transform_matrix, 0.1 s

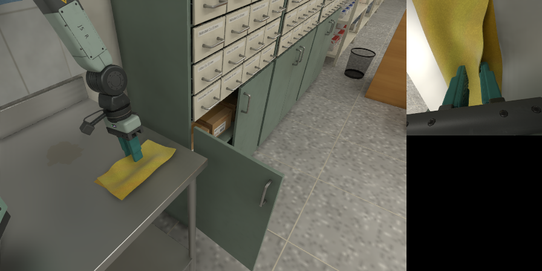R 270 -367 891, -16 -15 -97, 70 68 -22, 22. Camera -292 -459 1407, 76 -14 -63, -17 -99 2
matrix: -0.694 0.702 -0.164 0.270 0.720 0.677 -0.150 -0.367 0.006 -0.223 -0.975 0.891; gripper: 0.022

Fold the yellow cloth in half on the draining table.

matrix: -0.694 0.702 -0.161 0.274 0.720 0.674 -0.162 -0.364 -0.005 -0.229 -0.973 0.896; gripper: 0.024
